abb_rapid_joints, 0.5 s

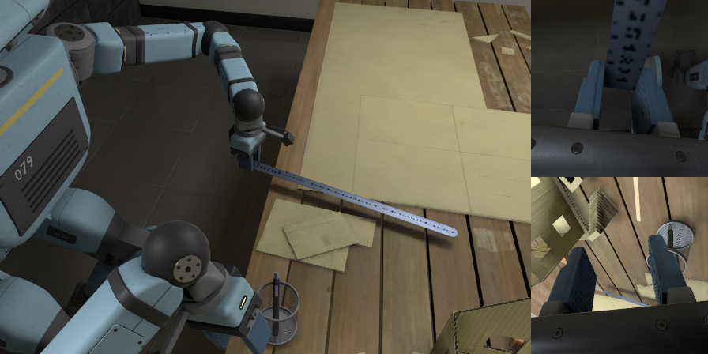R joints 73 50 -51 108 -114 103 148, 624 -325 245, 42 -3 -91, -89 20 -42, 50. L joints 70 51 -76 118 -102 95 50, 503 246 46, 0 1 -100, -25 -97 0, 27. Torso joints 128. Camera 711 -612 823, -14 71 -69, 98 19 0
T_ROB_R: MoveAbsJ [73.5,49.5,-51.1,107.7,-114.1,103.0,147.8], vmax, fine, tool0;
T_ROB_R: g_MoveTo 49.7;
T_ROB_L: MoveAbsJ [70.2,50.7,-76.0,117.5,-101.7,94.7,50.3], vmax, fine, tool0;
T_ROB_L: g_MoveTo 27.2;
Set_torso [128.3];

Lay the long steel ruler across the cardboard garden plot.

T_ROB_R: MoveAbsJ [73.5,49.5,-51.2,107.7,-114.1,103.0,147.8], vmax, fine, tool0;
T_ROB_L: MoveAbsJ [71.8,52.6,-77.3,114.4,-101.1,92.5,25.6], vmax, fine, tool0;
T_ROB_L: g_MoveTo 0.9;
